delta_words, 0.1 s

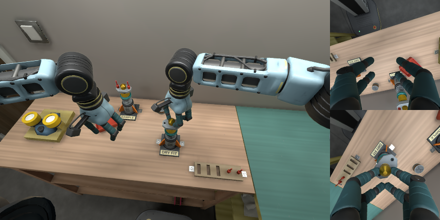R 41 453 311, 0 100 0, -56 0 83, 18, tips 18 -17 131, 19 18 131, -19 6 128, -19 -7 127. L -182 425 249, 0 100 0, -93 0 38, 46, tips 19 31 131, 19 -31 131, -19 -31 131, -19 31 131. Base. Camera 1480, 0 79 61, 100 0 0

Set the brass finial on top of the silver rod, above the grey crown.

R right 3 down 1 near 12 cw 37 close 15t500511496i500482493m500495498r500504498 L right 0 close 1i500500500m500500500r500500500 B500500500
